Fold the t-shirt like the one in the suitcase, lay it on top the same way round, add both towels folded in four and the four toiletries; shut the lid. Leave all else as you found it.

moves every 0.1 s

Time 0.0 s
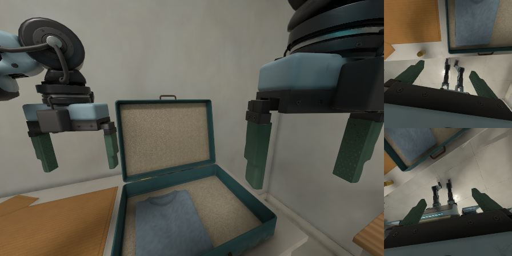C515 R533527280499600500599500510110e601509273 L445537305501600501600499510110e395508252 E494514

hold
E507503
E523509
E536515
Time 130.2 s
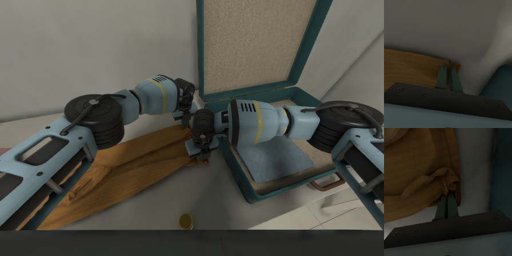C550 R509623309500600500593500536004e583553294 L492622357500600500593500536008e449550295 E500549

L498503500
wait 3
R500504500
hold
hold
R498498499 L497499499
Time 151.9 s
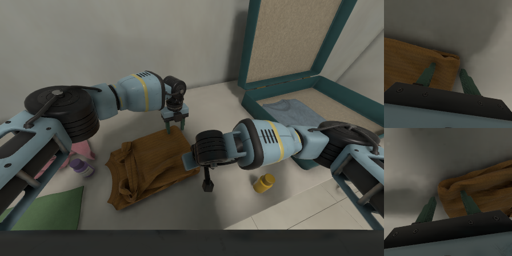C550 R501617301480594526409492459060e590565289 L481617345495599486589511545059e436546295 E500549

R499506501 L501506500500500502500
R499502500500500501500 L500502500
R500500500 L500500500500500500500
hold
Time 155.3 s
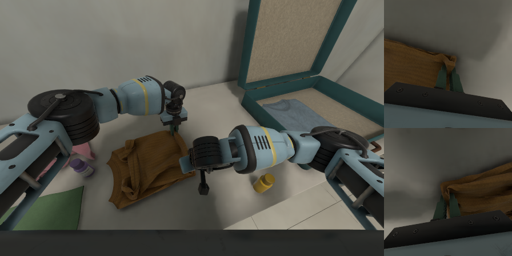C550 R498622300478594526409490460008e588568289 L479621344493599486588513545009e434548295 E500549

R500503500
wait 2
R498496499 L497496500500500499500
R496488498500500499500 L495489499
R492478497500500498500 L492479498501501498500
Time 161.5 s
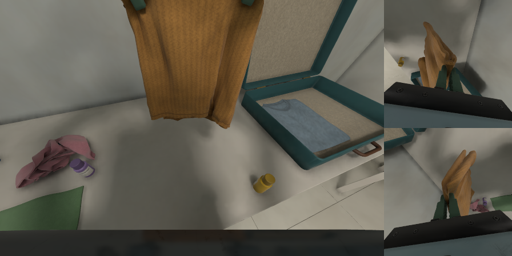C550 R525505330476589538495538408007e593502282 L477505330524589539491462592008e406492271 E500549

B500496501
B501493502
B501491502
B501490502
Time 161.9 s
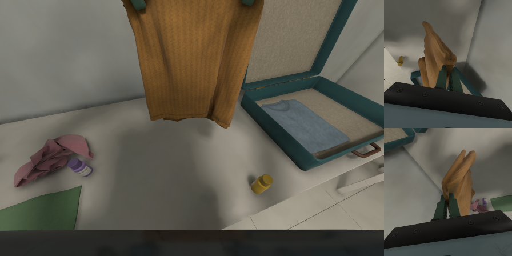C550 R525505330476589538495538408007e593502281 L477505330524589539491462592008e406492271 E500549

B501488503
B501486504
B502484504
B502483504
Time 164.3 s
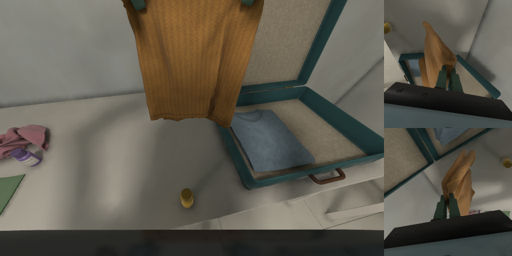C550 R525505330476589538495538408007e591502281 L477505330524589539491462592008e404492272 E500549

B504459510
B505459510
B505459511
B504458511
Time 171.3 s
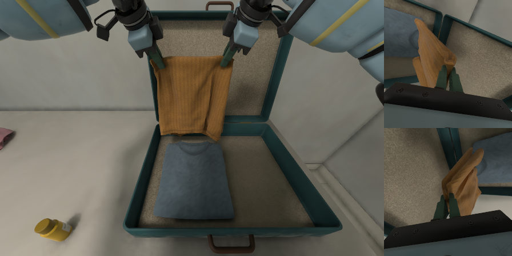C541 R524528360476583550493549413007e589518287 L476528359523584550490451587008e412508280 E500540

R500519514502500500500 L499519513
R500516511 L500516510502500500500e499505502
R501511507 L500511507
R500506503 L500505503
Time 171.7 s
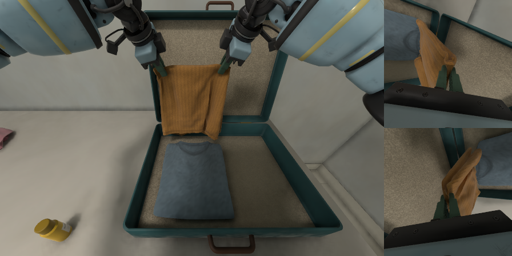C541 R524534364476583551493551414007e589522288 L476534363523582552490449585008e412511282 E500540

R500502500
L500500500
hold
hold
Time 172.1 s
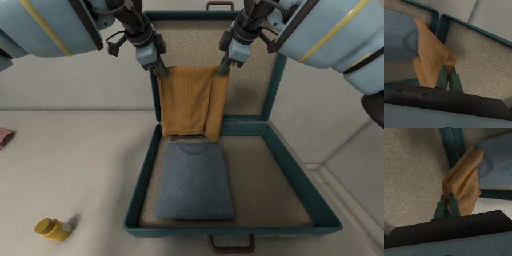C541 R524535364476583551493551414007e589522288 L476535364523582552490449585008e412511282 E500540

hold
R500499500501500500500
hold
hold
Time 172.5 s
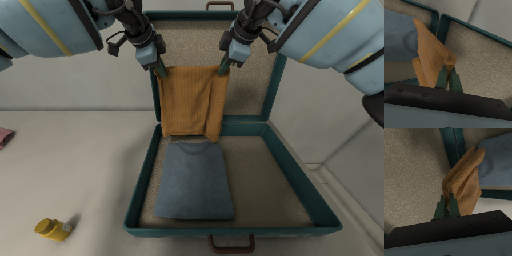C541 R524535364476582551493551414007e589522288 L476535364523582552490449585008e412511282 E500540

hold
hold
hold
hold
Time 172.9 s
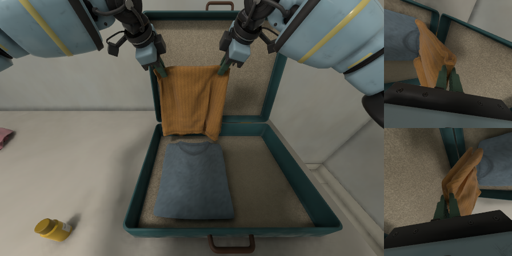C541 R524535364476582551493551414007e589522288 L476535364523582552490449585008e412511282 E500540

hold
hold
hold
hold
hold
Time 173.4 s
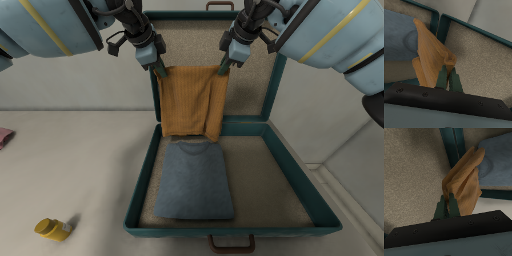C541 R524535364476582551493551414007e589522288 L476535364523582552490449585008e412511282 E500540

hold
hold
hold
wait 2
R501505499499500500500 L500505499499499500500
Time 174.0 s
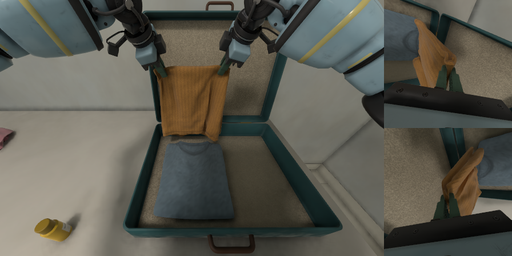C541 R524535364476582551493551414007e589522288 L476535364523582552490449585008e412511282 E500540

R502511499 L500511498498499500500
R502517497498500500500 L501517497497500499500
R502520495497500500500 L502519495497500499500
R502519492497500500500 L502519491497500500500
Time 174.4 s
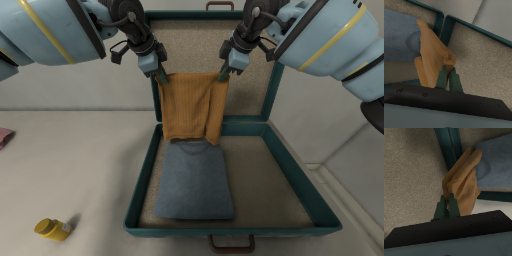C541 R525541363476584549492549413007e591525288 L477541363523584549489452587008e411514283 E500540

R502515488497499499500 L501516488497500500500
R502513483 L500513484498500500500
R500511480498500500500 L499511480498500500500
R500511478498500500500 L499510477498500500500
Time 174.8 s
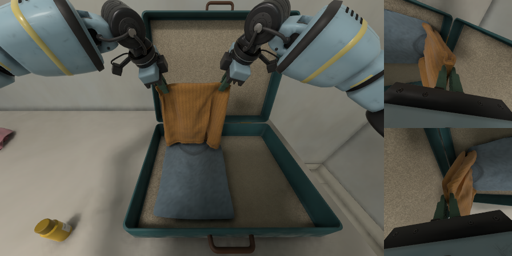C541 R526547358476585546493546411007e596529287 L477548357523586546490455589008e407516282 E500540

R500511477497500500500 L500510477498500500500
R501513479497500500500 L500512478497500500500
R500513481497499500500 L500513480496500500500
R500514482496499499500 L500514481496501500500
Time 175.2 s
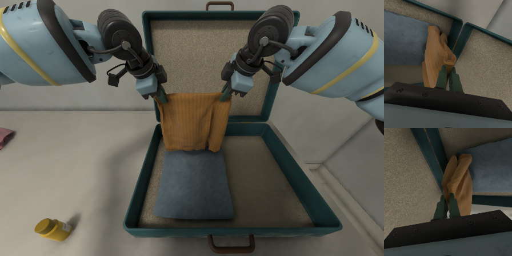C541 R526553347475587542493542410007e601531286 L477553347523588542490459591008e402517280 E500540

R500514482496499499500 L500515482496501500500e492501496
R501515482496499500500 L500515482496500500500
R501516482496500500500 L500515482496500500500
R501516482496500500500 L501516482496500500500
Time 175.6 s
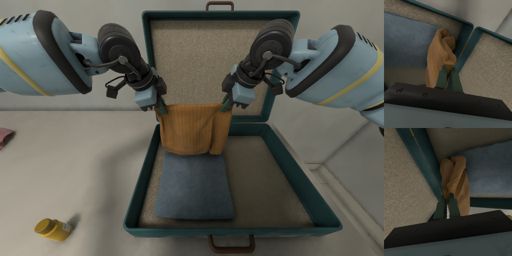C541 R526560340475589537494537407007e604534284 L478560339524590537491464593008e399518279 E500540

R500516483496499500500e508504496 L500516483496500500500
R500516483496499500500 L500516483496501500500
R500516483496499499500 L500516482496501500500
R501516483495499499500 L500516482495500500500
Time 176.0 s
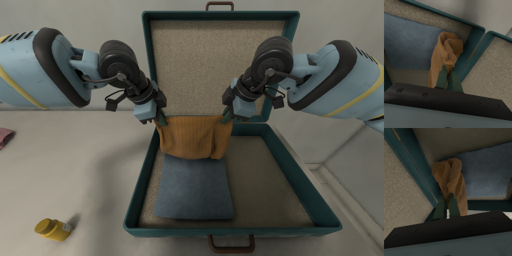C541 R526567332475592532495532405007e607537283 L478567331524592532492469595008e396521278 E500540

R501516483495499500500 L500515482495500500500
R500516482495500500500 L500516482495501500500
R500516482495500500500 L500516482494501500500
R500516483494499500500 L500516483494500500500
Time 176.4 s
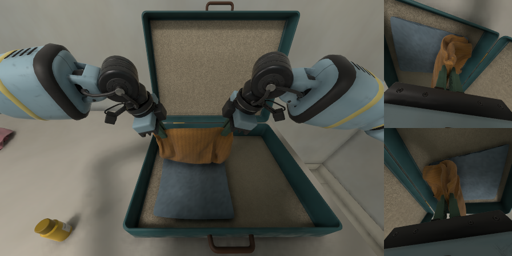C541 R526573325475593526495526403007e609540282 L478573325524594526492475597008e395523278 E500540

R501516483494499500500 L500516483494500500500
R501516483494499499500 L500516482494501500500
R500516483494499499500 L500516482494501500500
R500516483494499500500 L500516483494501500500e499503500
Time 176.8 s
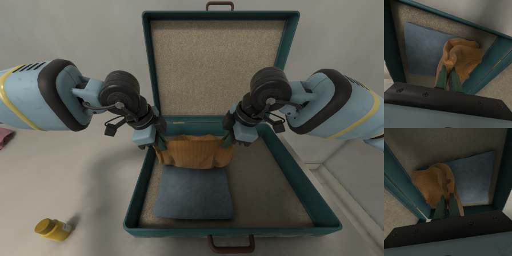C541 R526581317475596517497516401007e611543281 L478581316524596517493485599008e393527278 E500540

R501517482494499500500 L501516483494501500500
R501517482494499500500 L501515483495501500500
R500516484495499500500 L500516483495500500500
R500513487496500500500 L499513486495500500500
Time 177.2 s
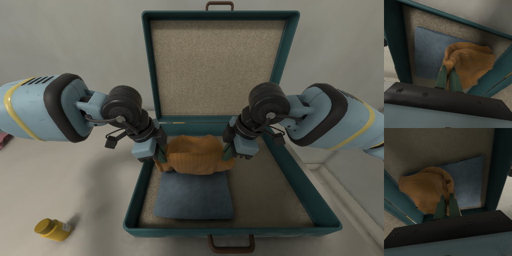C541 R527587310475596509498509400007e612547280 L478587310524596510494491599008e393529278 E500540

R500509491497500500500 L500509490496500500500
R501505495 L500505495
hold
hold
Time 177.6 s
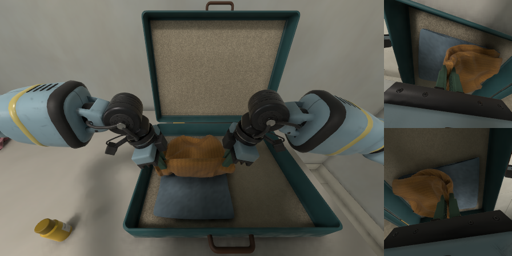C541 R527590307475597506498506400007e613549279 L478591306525597506494496600008e392530278 E500540

R500500500499500500500
hold
hold
hold
E500510
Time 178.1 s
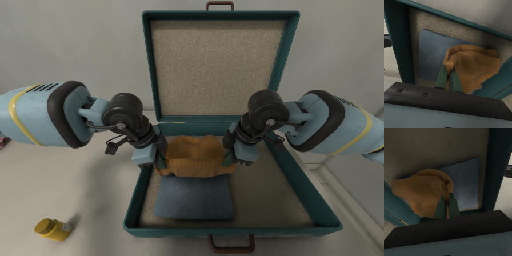C541 R527590307475597505498505400007e613549280 L478591306525597506494496600008e392530278 E500540

E500530
E500547
E500546
hold
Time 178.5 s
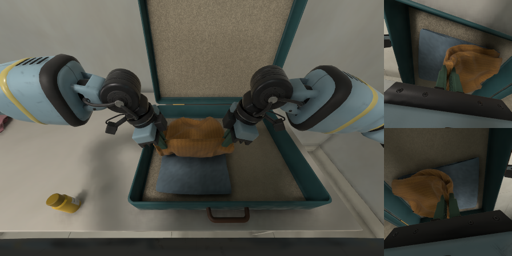C550 R527587309475597505498505400007e613545282 L478587308524597506494496600008e392526280 E500549

hold
hold
hold
hold
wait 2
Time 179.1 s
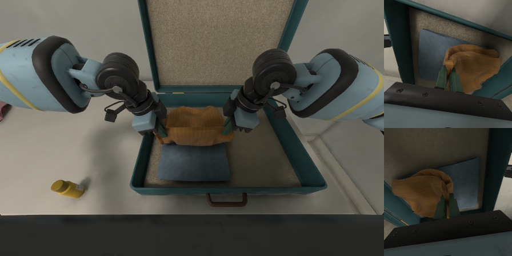C553 R527585310475597505498505400007e613544282 L478585309524597506494495600008e392525280 E500552

R500503496 L500503496
R500507492 L500506492
R501511488 L500510487499501500500
R501513485e505503496 L500513484
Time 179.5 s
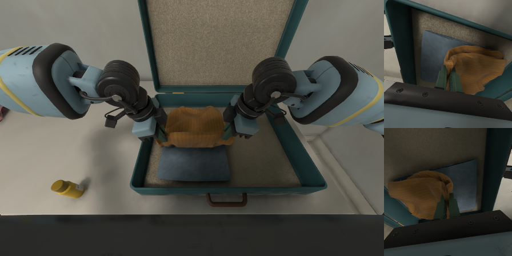C553 R527588307475597506498505400007e614545282 L478588306525597505495496600008e392526280 E500552

R501515483 L499515483
R501516484500499499500 L499515483
R501516483 L500515483
R500515483 L500515483
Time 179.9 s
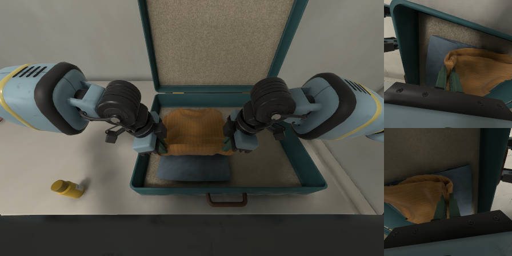C553 R527595299476597505499505400007e616547280 L478594299524597505495496600008e390529280 E500552

R501516484 L500515483500501499500e498504499
R501516484 L500515483
R501516484500500500500 L499515483501500500500
R501515484501500500500 L499515483
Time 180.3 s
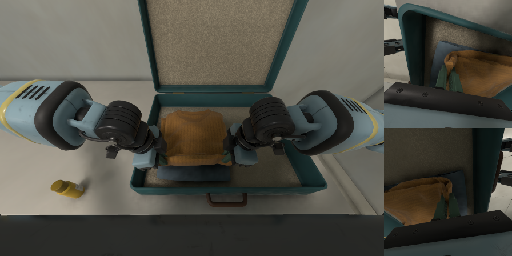C553 R527601292475597505499505400007e617551278 L478601291525597506496495600008e390531280 E500552

R501516484 L500515483
R501516484501500500500 L500515484501500500500
R501512487 L500512487
R501508490 L499509490
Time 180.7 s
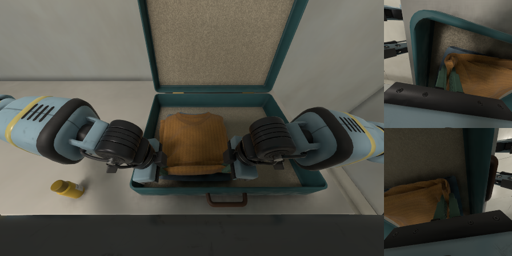C553 R528608285475597507499507400007e619555276 L479608285525597508496493600008e390535280 E500552

R501505495500500499500
L500502498500499500500
hold
hold
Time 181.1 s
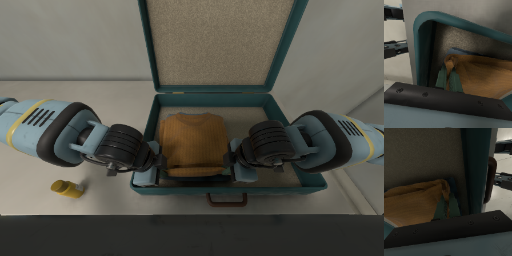C553 R528609285475597507499507400007e619556276 L479608284525596508495493600008e390536280 E500552

R500500500500501500528 L499500499499500500527
hold
R500500500500500500500
hold
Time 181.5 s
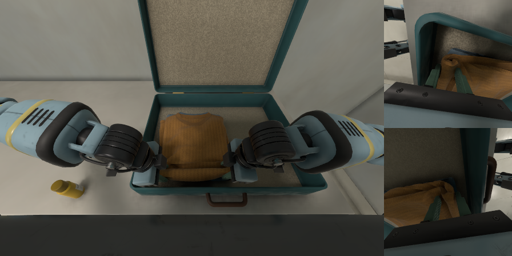C553 R528609285475597508498508400035e619556276 L478609284525597508495493600035e390536280 E500552

hold
hold
R502491498e502491500 L499491499
R503480495 L497481497
R506468495 L494469498
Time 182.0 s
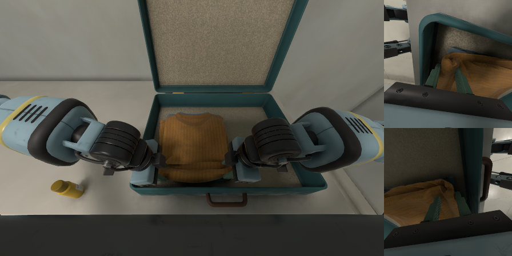C553 R528606284475597508498508400035e619553276 L478606283525596508495493600035e389534279 E500552

R508461497499500500500 L492461500500500501500e492474490
R510456501498500501500 L490457502499501501500
R512457504497499500500 L488458504
R512465505498495499500e506478494 L486466505499504502500
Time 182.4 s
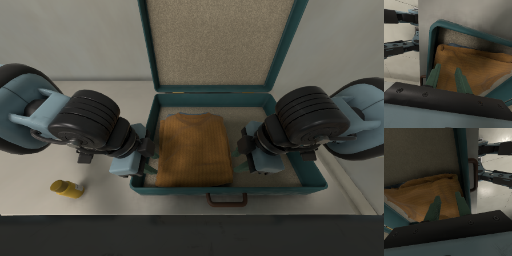C553 R533587284475597506499506400035e623543274 L473587283525597507496494600035e384524273 E500552

R512475504499491497500 L486476504499509503500
R513483504500487496500 L486483504500513504500
R513487504500484495500 L484487503500515505500
R513488505501483494500 L483488503501517506500
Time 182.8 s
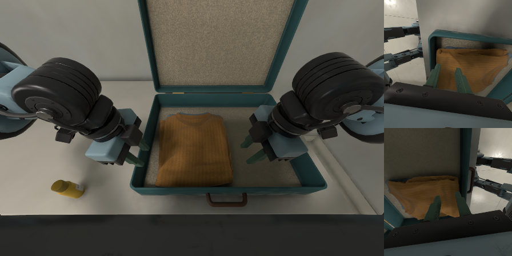C553 R538579286479598502514505401035e625538273 L468579285521598503510495599035e380521269 E500552

R513489505501483494500 L483489504501517506500
R513490504501483494500 L483491504501517506500e496494494
R513491504501483495500 L483492504501516506500
R513492504501482495500 L483492503501516506500
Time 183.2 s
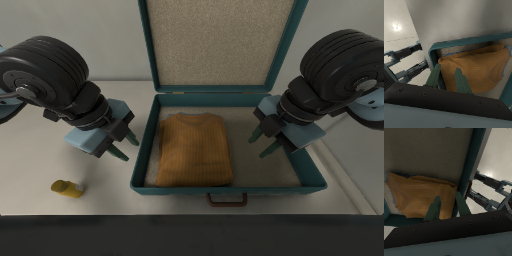C553 R544574288488599500542505409035e625536272 L460574286512599500538495592035e379519267 E500552

R514493505501483494500 L483493503501517506500
R513494504501483494500e500492499 L483494503501517506500
R513494504501483494500e500493499 L484494503501517506500
R514494504501483495500 L484494503501517505500
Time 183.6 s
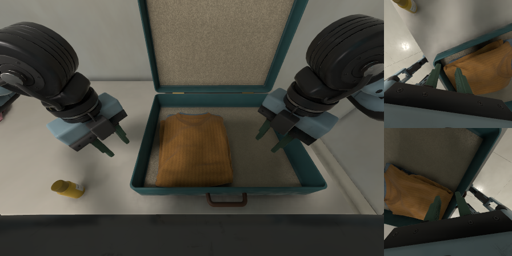C553 R549572290495600499562502421035e625534272 L453572287504600500558498582035e377519265 E500552

R514495503500483496500 L485495503501517504500
R513495503500482498500 L485495503500517502500
R513495503500482500500 L485495503500517501500
R513495503500482500500 L486495502500518500500
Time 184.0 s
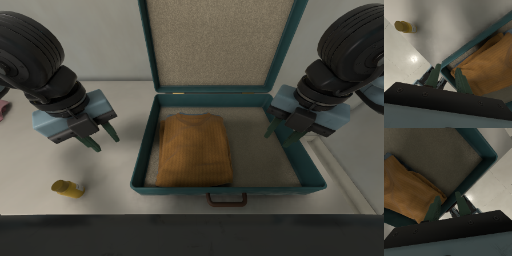C553 R556569292500600500582500443035e627534270 L446569289500600500579500561035e374520261 E500552

R514495502500482500500e508493489 L487495502500518500500
R514495502500482500500e509490488 L486496502500518500500e493502490
R514495502500482500500e508495489 L486496502500518500500e492501489
R513496502500482500500e508500490 L486495502500518500500
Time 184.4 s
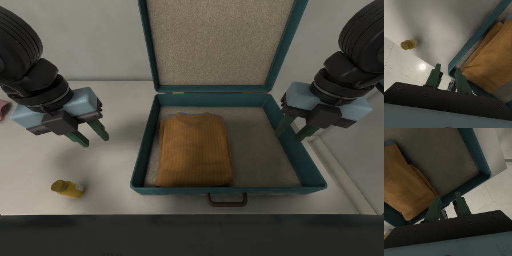C553 R562567293500600500594500467035e631532265 L440567289500600500593499538035e370521257 E500552

R514497502500482500500e506501491 L486497501500518501500
R514497502500482500500 L487497501500518501500
R514497501500483500500 L488497501500517500500
R512499501500486500500 L489498501500514500500
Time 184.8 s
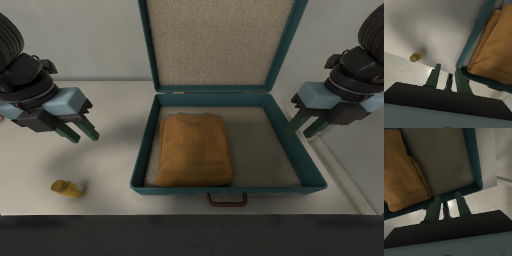C553 R567565293500600500600500490035e634533260 L435565290500600500599500515035e368523253 E500552

R508499501500490500500 L492500501500510500500
R504500500500495500500 L496500501500505500500
R501500500
hold
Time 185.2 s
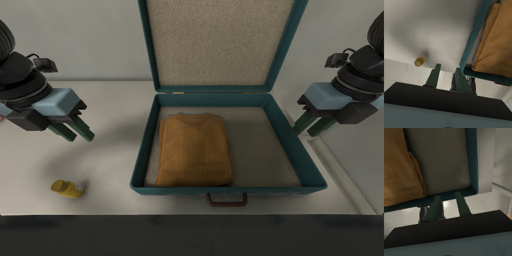C553 R570565294500600500600500503035e635533259 L432565290500600500600500502035e366524251 E500552

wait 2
B500501500
B500503500
B500504500
B500505500
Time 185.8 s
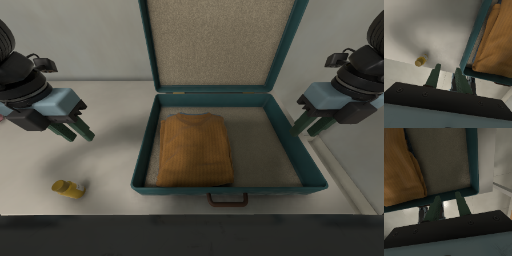C553 R570565294500600500600500503035e635533259 L432565290500600501600500503035e366524251 E500552

B499507500
B499508500
B499510500
B500511500
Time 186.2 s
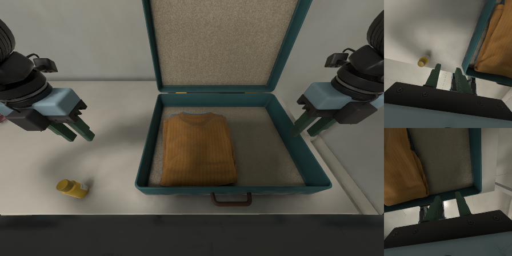C553 R570565294500600500600500503035e635533259 L432565290500600501600500503035e366524252 E500552

B500512500
B499513500
B499515500
B499516500
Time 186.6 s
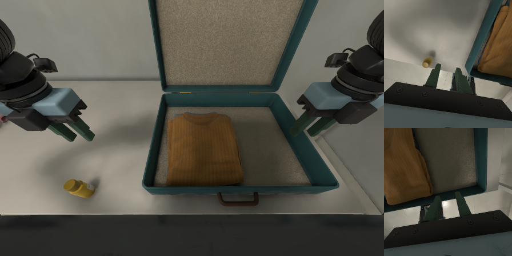C553 R570565294500600500600500503035e635533259 L432565290500600500600500503035e366524251 E500552

B499517500
B499518500
B499520500
B499521501
